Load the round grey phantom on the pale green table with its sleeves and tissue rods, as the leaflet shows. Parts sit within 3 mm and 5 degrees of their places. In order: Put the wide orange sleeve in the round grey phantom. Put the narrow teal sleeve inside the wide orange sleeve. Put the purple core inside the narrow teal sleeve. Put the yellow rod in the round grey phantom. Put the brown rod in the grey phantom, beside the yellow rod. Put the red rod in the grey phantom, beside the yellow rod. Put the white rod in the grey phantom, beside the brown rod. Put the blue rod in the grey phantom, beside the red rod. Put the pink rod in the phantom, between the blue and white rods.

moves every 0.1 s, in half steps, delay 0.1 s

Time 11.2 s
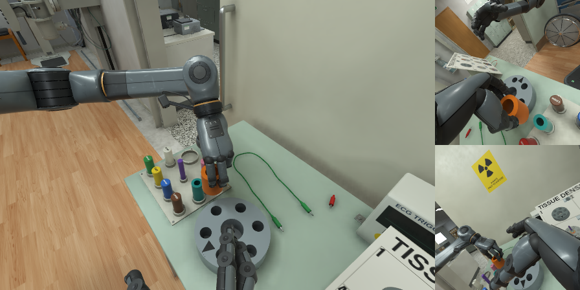C542 R493564277471529591594489533096t517487622i529606623m506607625r482607621e425595171 L500598333499600502467498595045t516485624i526424625m506423625r486458557e413557363

L539510413
L532522427
L520532456
L507536483
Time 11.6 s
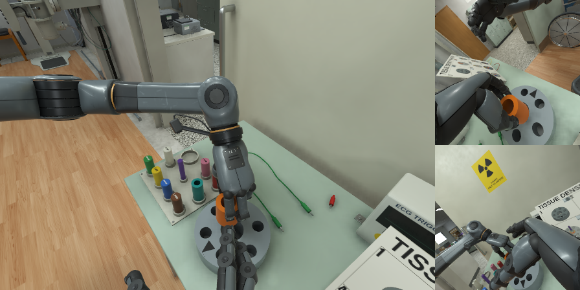C542 R493564276471529591594489533096t517487622i529606623m506607625r482607621e425595171 L509603314499600502468498595045t516485624i526424625m506423625r486458557e421557354

L500526498
L498514502
L500506502
L500502500
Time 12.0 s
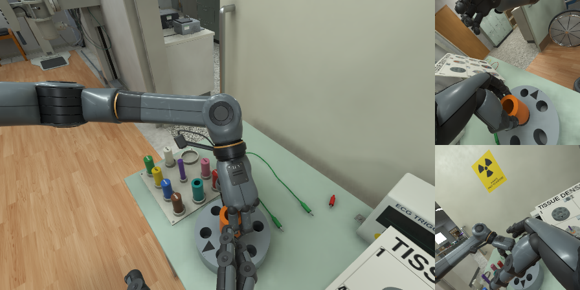C542 R493564277471529591594489533096t517487622i529606623m506607625r482607621e425595171 L509607314499600502467498594045t516485624i526424625m506423625r486458557e420559354

hold
hold
Lt505462489i498520495r500499500
hold
hold
